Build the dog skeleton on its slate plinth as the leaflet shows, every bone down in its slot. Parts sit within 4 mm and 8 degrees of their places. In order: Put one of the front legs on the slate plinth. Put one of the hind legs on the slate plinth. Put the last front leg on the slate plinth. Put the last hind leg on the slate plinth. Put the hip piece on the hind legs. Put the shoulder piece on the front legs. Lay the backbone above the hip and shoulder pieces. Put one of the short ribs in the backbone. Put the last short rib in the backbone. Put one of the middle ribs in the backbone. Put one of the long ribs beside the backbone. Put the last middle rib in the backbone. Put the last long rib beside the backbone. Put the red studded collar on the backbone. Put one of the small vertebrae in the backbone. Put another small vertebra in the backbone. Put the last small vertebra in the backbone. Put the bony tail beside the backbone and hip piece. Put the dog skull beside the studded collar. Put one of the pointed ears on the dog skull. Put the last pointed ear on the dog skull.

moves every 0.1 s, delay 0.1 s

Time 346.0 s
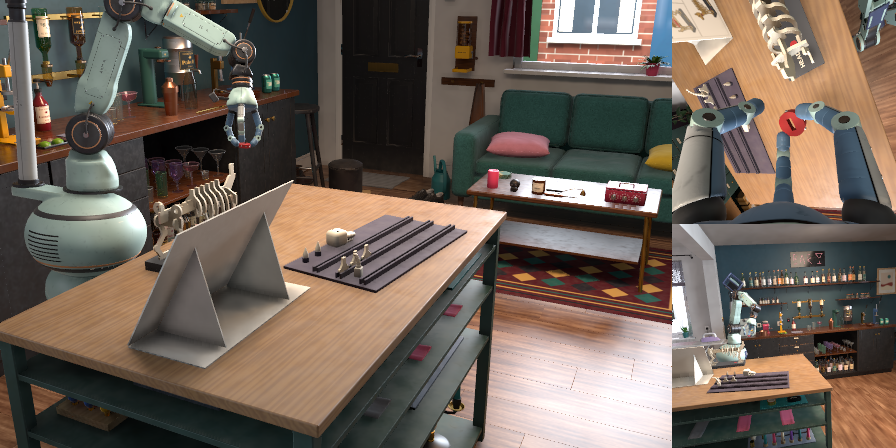C519 R431604736503592460496540592042t500466646i519512646m473515648e350511752

B476500500
R502501502499500500500 B487500500
R501501503
hold
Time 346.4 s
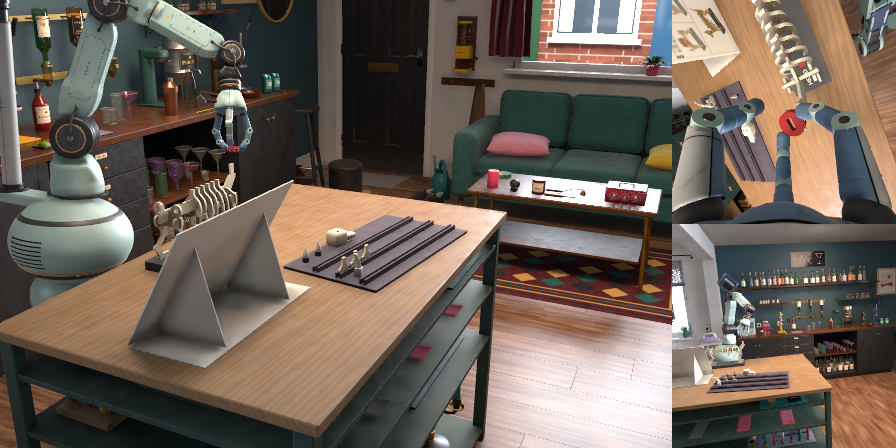C519 R427604728503592460496540591042t500466646i519512646m473515648e347510746

hold
hold
hold
hold
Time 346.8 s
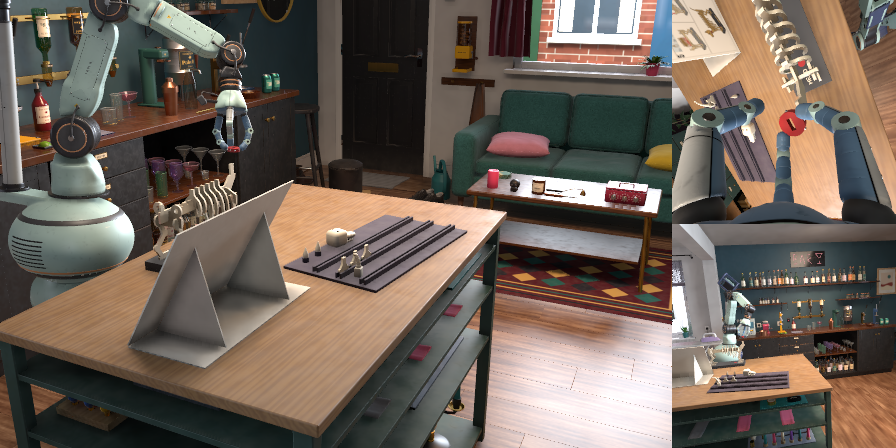C519 R427604729503591460496541591042t500466646i519512646m473515648e347510746

hold
R500501498
R499503495
R499506494501500500500
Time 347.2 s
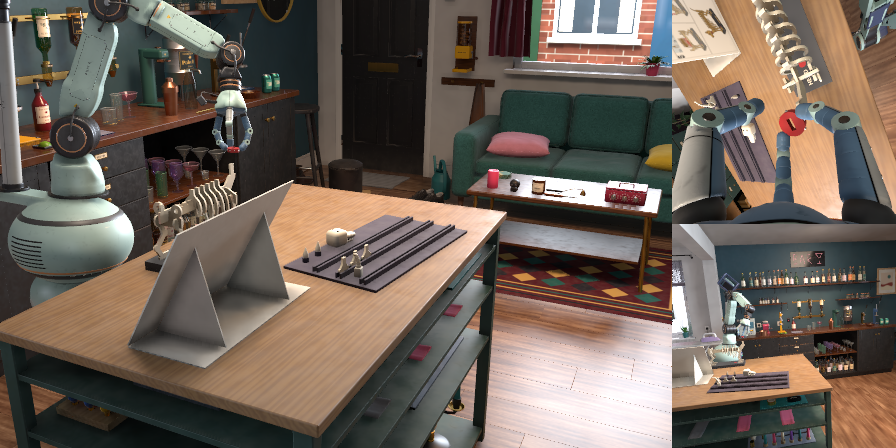C519 R427604728503591460496540591042t500466646i519512646m473515648e347510746

R499508494
R499509495
R499508498
hold
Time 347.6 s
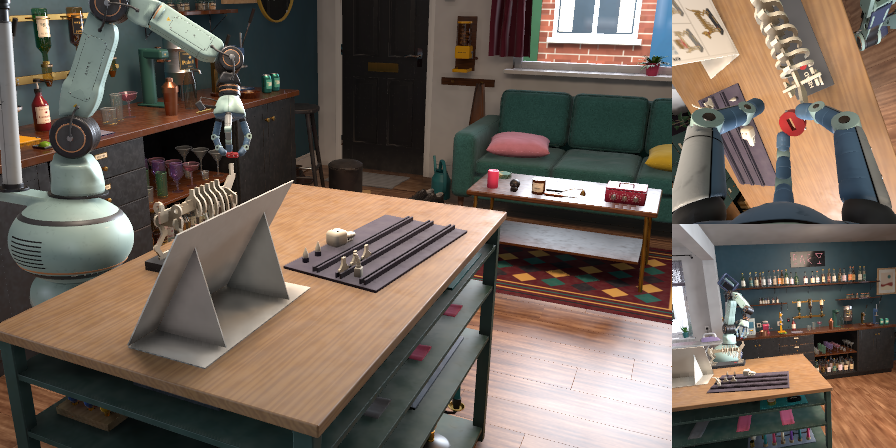C519 R426608726503592460496540592042t500466646i519512646m473515648e348511745

R500501500
hold
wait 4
R498502501500501498500
R496504502500501496500
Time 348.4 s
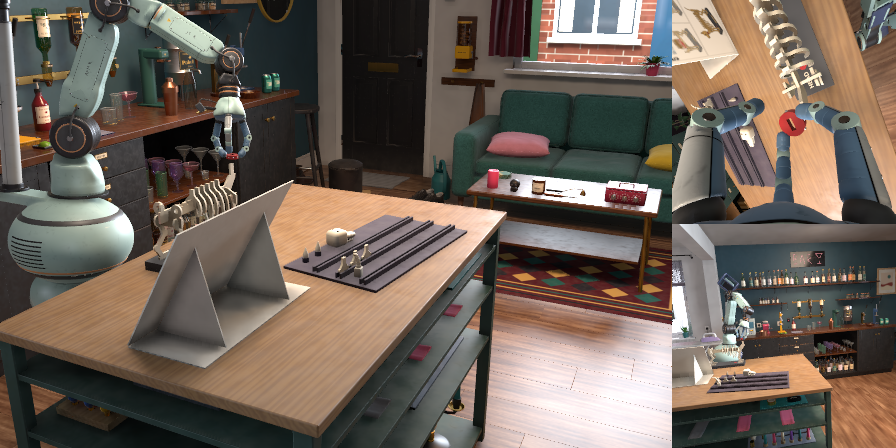C519 R426608726503592460496540592042t500466646i519512646m473515648e348511745

R495507502500501495500
R497508502501502496500
R499508501
R500507500500500499500
